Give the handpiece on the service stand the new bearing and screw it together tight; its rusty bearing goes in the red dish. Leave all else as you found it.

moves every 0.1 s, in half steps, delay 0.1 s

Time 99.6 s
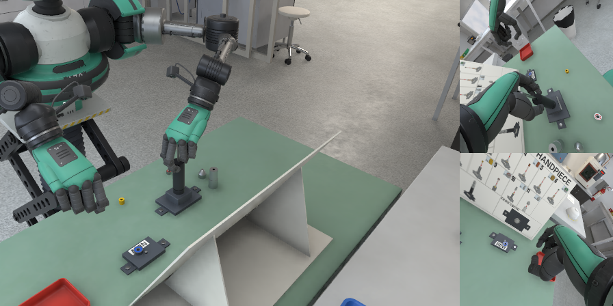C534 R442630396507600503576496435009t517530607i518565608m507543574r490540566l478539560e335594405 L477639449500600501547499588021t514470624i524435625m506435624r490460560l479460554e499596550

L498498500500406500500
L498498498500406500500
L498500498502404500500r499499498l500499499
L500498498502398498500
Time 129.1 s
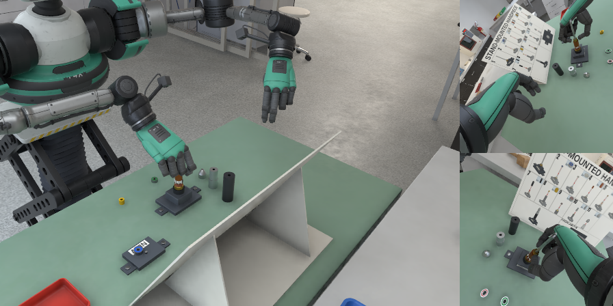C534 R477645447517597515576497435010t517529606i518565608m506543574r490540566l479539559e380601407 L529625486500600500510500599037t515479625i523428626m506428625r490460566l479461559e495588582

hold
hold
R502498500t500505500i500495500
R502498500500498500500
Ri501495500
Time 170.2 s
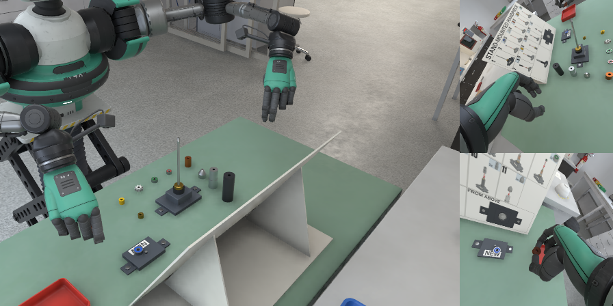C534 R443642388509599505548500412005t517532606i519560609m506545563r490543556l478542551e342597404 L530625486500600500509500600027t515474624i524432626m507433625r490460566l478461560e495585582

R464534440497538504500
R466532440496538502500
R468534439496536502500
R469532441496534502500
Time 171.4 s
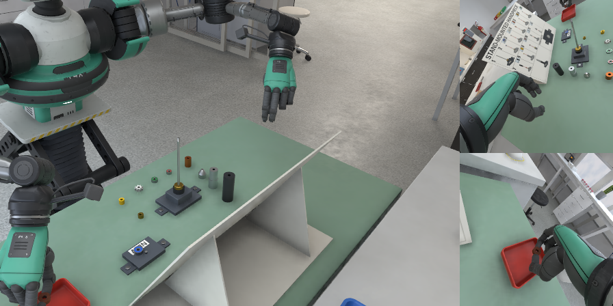C534 R429655364505600496499496400005t517532606i519560609m506545563r490543556l478542551e342600404 L530625486500600500509500600027t515474624i524432626m507433625r490460566l478461560e495585582

R502528502t501503498i501492495
R500540500
R498542500
R498538500
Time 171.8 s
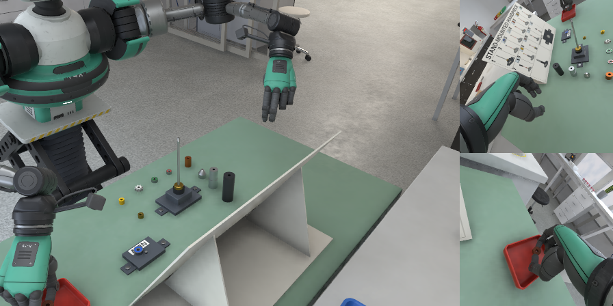C534 R429662364505600496499496400006t518532606i518560608m506545563r490543556l478542551e343602404 L530625486500600500509500600027t515474624i524432626m507433625r490460566l478461560e495585582

R500526500t500503498i501494497
R500512500500498500500t499501499i500498499
R500502500t500499500i500501500
Rt500498500
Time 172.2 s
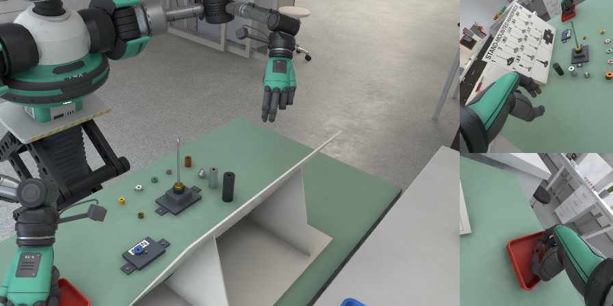C534 R429667364505600496500496400007t518532606i518562609m506545563r490543556l478542551e344604404 L530625486500600500509500600027t515474624i524432626m507433625r490460566l478461560e495585582

Rt500498500i500501500
Rt500497500i500502500
Rt500496500i500504499
Rt500497500m500500501r500499501l500500501
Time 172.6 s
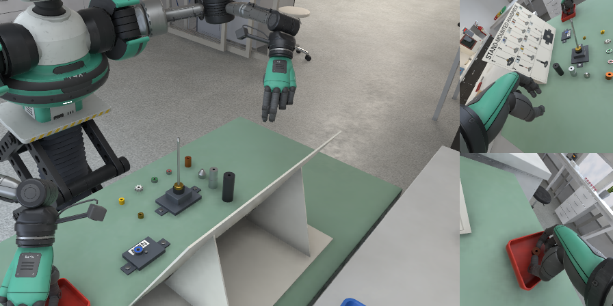C534 R429667364505600496500496400011t518529606i518564609m506545563r490543556l478542551e344604404 L530625486500600500509500600027t515474624i524432626m507433625r490460566l478461560e495585582

Rt499500500m500499505r500498504l501498503
Ri499501500m500498507r500499503l500499503
Ri499500500m500499507r500499506l500498505
R500498500m500500506l500500503
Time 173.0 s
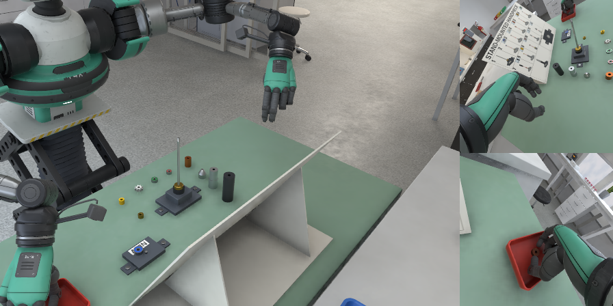C534 R429667364505600496500496400012t517527606i518566608m506543569r490542559l478540554e344604404 L529625486500600500509500600027t515474624i524432626m507433625r490460566l478461560e495585582

R500486500l500500503
R500470502500498500500t500499500i500501500r500500502
R507454511500496500500m500500501r500500502l500500502
R517448524500494500500i500501500l501500501
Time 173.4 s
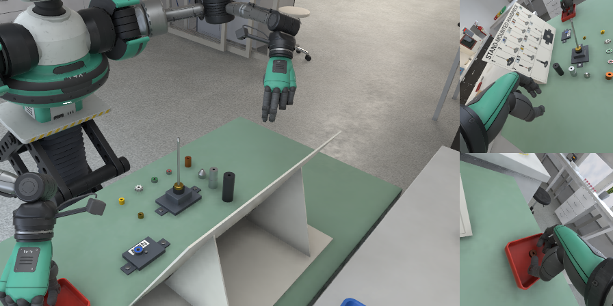C534 R430662364505600496501496400013t517527606i517567608m506543573r490541564l478540558e343603404 L530625486500600500509500600027t515474624i524432626m507433625r490460566l478461560e495585582

R536464548500486500500r500500502e520488498
R553486568500480500500r500499501l501499501e530492496
R562498581502476500500e540500497
R562500581502476500500e542502497
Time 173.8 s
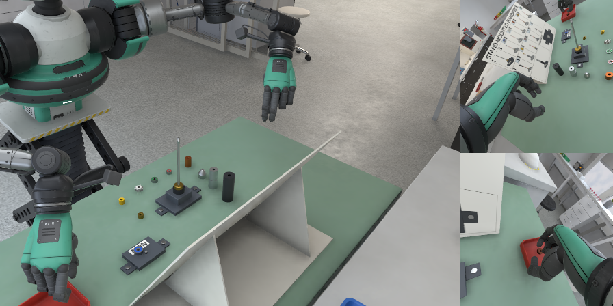C534 R440656377506600497514496401014t517527606i517567608m506543574r490540566l479539559e348601403 L529625486500600500509500600027t515474624i524432626m507433625r490460566l478461560e495585582

R562498581500476498500
R562500581500476498500
R560498577502478498500
R555498572502480498500
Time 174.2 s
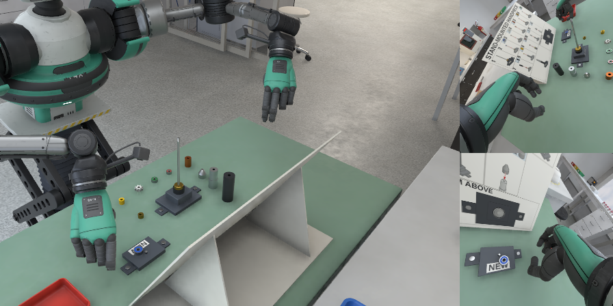C534 R452656392507600498529496404014t517527606i517567608m506543574r490540566l479539560e356601403 L530624486500600500509500600027t515474624i524432626m507433625r490460566l478461560e495585582

R541498553500484500500
R527498535500490500500
R512500517
hold
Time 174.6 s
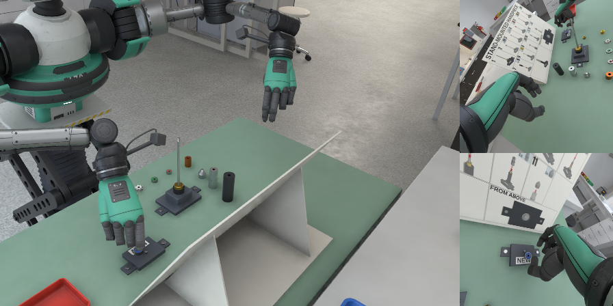C534 R461656403507600499539496408014t517527606i517567608m506543574r490540566l479539560e365602404 L530625486500600500509500600027t515474624i524432626m507433625r490460566l478461560e495585582

R498500500500498500500
hold
hold
R500510498
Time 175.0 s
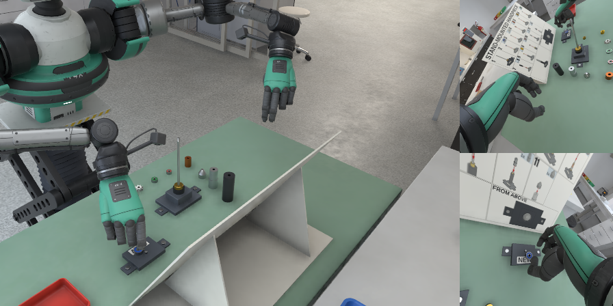C534 R461656403507600499539496408014t517527606i517567608m506543574r490540566l479539560e365602404 L529625486500600500509500600027t515474624i524432626m507433625r490460566l478461560e495585582

R502524498
R502536500
R502538500t500503500i500497500
R500532500t500505500i500495500
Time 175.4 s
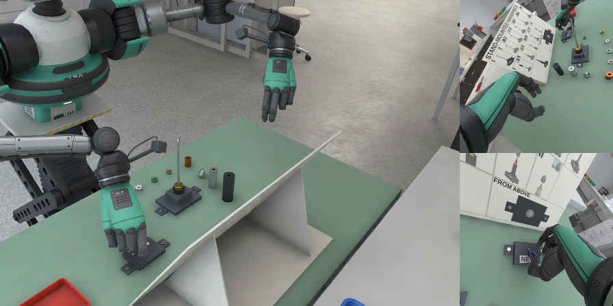C534 R461662402507600499539497408013t517527606i517567608m506543574r490540566l479539560e365604404 L530625486500600500509500600027t515474624i524432626m507433625r490460566l478461560e495585582

R500524502
Ri500495500
R498504500i500495500
R498500500t500498499i500499499
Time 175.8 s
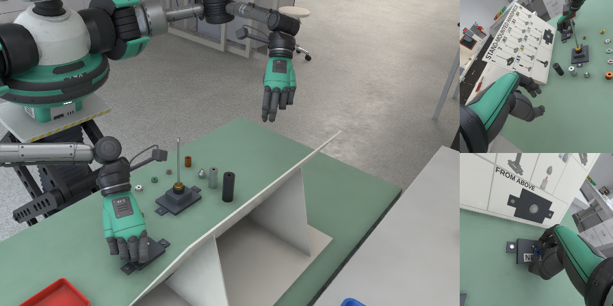C534 R461666402507600499539496408006t517531607i518562608m506543574r490540566l479539560e366606404 L530625486500600500509500600027t515474624i524432626m507433625r490460566l478461560e495585582

Rt500500499i500498498m500500498r500500498l500500498
Rm500500497r500500497
Rt501503499i501497499m500500497r500500497l501500497
Rm500500497r500500497
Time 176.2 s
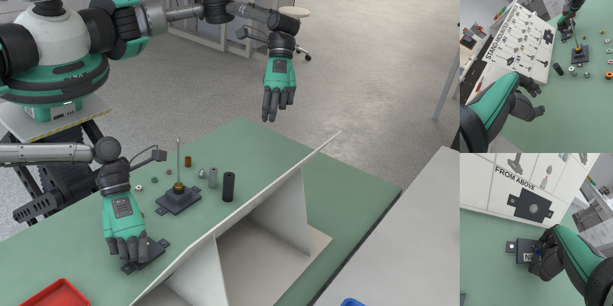C534 R461666402507600499539497408006t517531606i518561607m507543571r490540563l479539557e365606404 L530625486500600500509500600027t515474624i524432626m507433625r490460566l478461560e495585582

Rm500500497r500500497l500500498
Ri500497499m500500497l500501498
Rr500501498
Rm500501498l500501499
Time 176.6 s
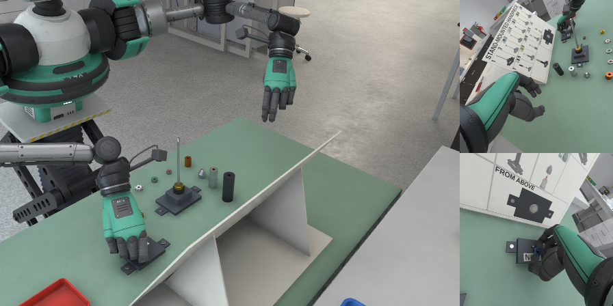C534 R461666402507600499539497408006t518531606i518561608m507543567r490540560l479540555e365606404 L530625486500600500509500600027t515474624i524432626m507433625r490460566l478461560e495585582

hold
R500496500r499501499l500501499
R500484500
R503466506
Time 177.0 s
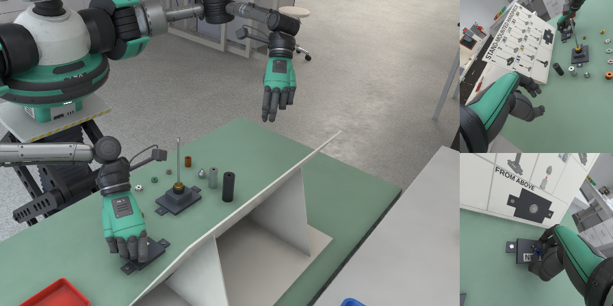C534 R461666402507600499539497408006t518531606i518561608m507544566r490541559l478541554e365606404 L530625486500600500509500600027t515474624i524432626m507433625r490460566l478461560e495585582

R509442525500492500500
R516424548500484500500
R520416560500480500500
R522416566500480500500
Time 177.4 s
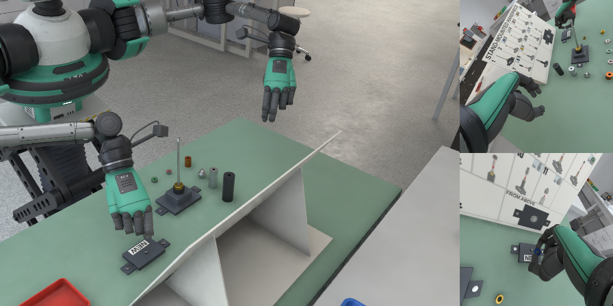C534 R464650411508600500548496412006t518531606i518561608m507544566r490541559l478541554e368600404 L529625486500600500509500600027t515474624i524432626m507433625r490460566l478461560e495585582

R523414568500478500500
R523416568500478500500t499501500e529460508
R523416568502478500500m500500501l501499501
R525418567502478500500r500500501
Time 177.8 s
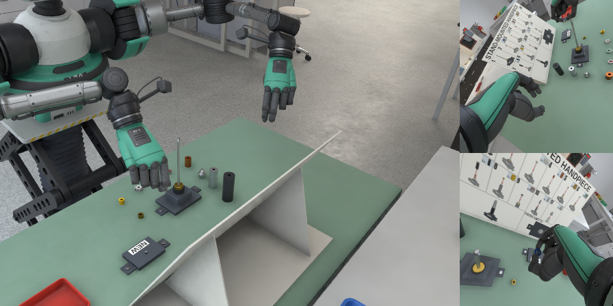C534 R469634424508600501560496420006t518531606i518561608m507544566r490541559l478541554e372595405 L530624486500600500509500600027t515474624i524432626m507433625r490460566l478461560e495585582

R525426573500478502500
R528436579500478500500m500500501
R528462577500480500500
R523490568500484500500
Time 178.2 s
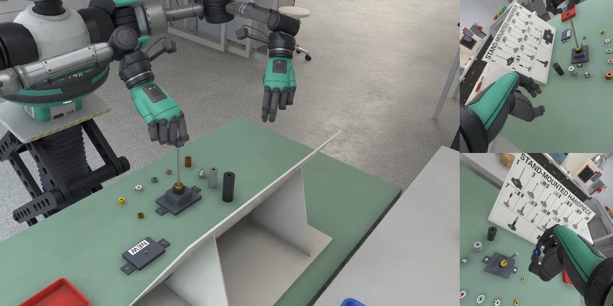C534 R475620440507600502572496431006t518531607i518561608m506544567r490541560l479540554e381587409 L530625486500600500509500600027t515474624i524432626m507433625r490460566l478461560e495584582

R513510543500490500500
R504520518
R500516504
hold
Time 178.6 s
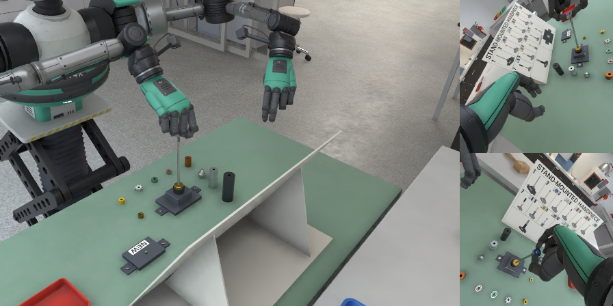C534 R477622447507600502576497435006t518531607i518561608m506544568r490541560l479540554e387587411 L530625486500600500509500600027t515474624i524432626m507433625r490460566l478461560e495584582

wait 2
R498502502t500502499
R498506502502502500500t500502498i501496498m500500499r500501499l500500499
R500508500500514500500t500503498i501495498m500500498
R500508500500522500500r500501498
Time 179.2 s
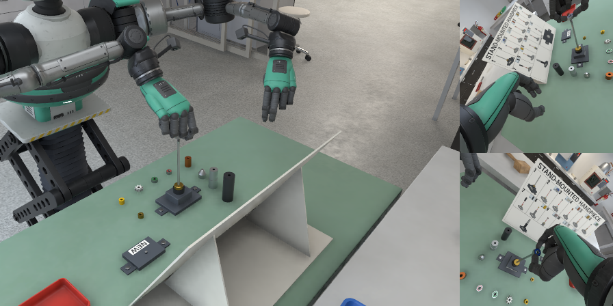C534 R477623448507600503575497434006t518532606i518561608m507544567r490542560l479540554e388588412 L530625486500600500509500600027t515474624i524432626m507433625r490460566l478461560e495584582

R500506500500504500500t500502499i501496499
R500504500500484500500m500500501r500499500
R500504500500484500500r500500501
R500502500500492500500i500495498
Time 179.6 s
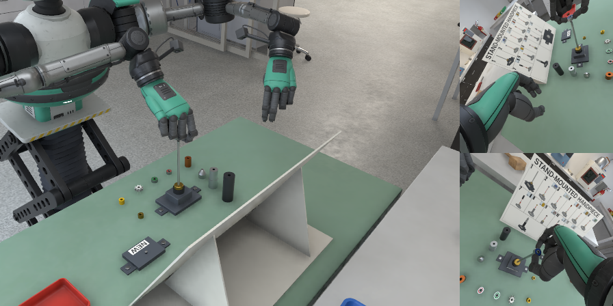C534 R477624448507600503574497432006t518532606i518561608m507544566r490542559l478540553e388588412 L529625486500600500509500600027t515474624i524432626m507433625r490460566l478461560e495584582

R500502500t499503499m500500499r500501499l500501499
Rt500504498i501494497m500500498r500501498
Rt500503499i501495498
Rt500501499i500498499m500500501r500500501l500499500
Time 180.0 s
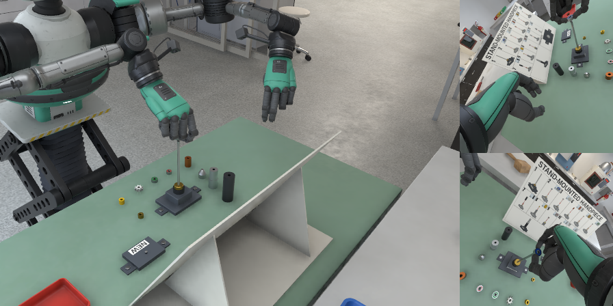C534 R477624448507600503576497435006t518532606i518561608m507544565r490543558l478541553e387588411 L529625486500600500509500600027t515474624i524432626m507433625r490460566l478461560e495584582

R500500500t500499500i500501500l500499501
Rt500498500r500499501
Rt500497500i500502500
Rt500497500i500503500
Rt499496500i499504500
Rt499498501m500499503r500500502l501499502
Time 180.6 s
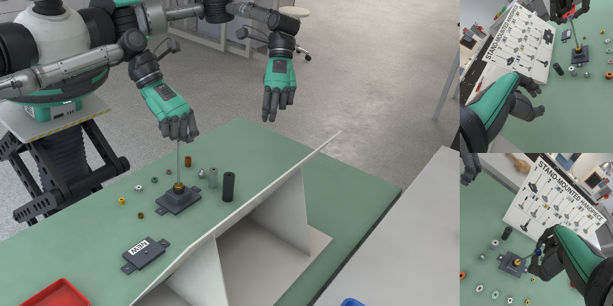C534 R477624448507600503576497435010t518529606i518564608m506544567r490542559l478540553e387588411 L530625486500600500509500600027t515474624i524432626m507433625r490460566l478461560e495584582

Rt500499500m500499505r500500503l501499504
Rm500500506r500500504
Rr500500502l500500504
Rr500500502l500500502
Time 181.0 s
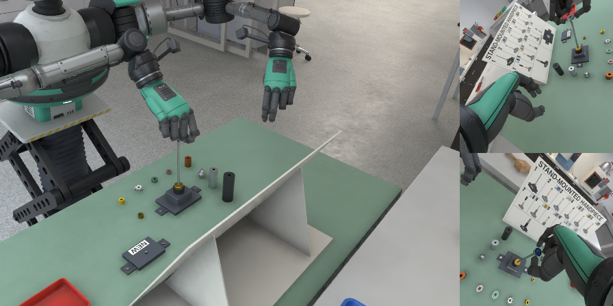C534 R477624448507600503576497435013t517527606i517567608m506543572r490542562l479539557e387588411 L530625486500600500509500600027t515474624i524432626m507433625r490460566l478461560e495584582

R498492500502500502500m500500501r500500502l500500502
R498484500504500503500
R498480500505500505500r500499501
R500482500503500506500t500502500i501497499r500499501
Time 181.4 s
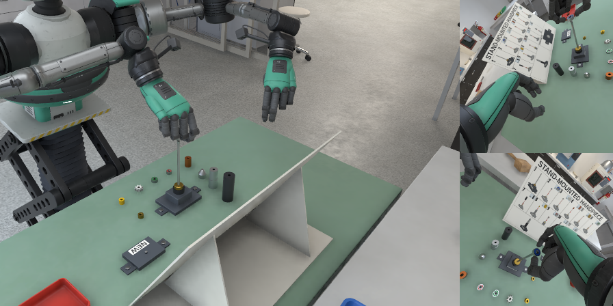C534 R477622448505600505576499435014t518527606i517567608m507544574r490542565l478539560e387587411 L530625486500600500509500600027t515474624i524432626m507433625r490460566l478461560e495584582

R500488500502498504500t500505500i501494499r500499501
Ri501495500
R500502498i500495500
R500502498t500502500i500495500
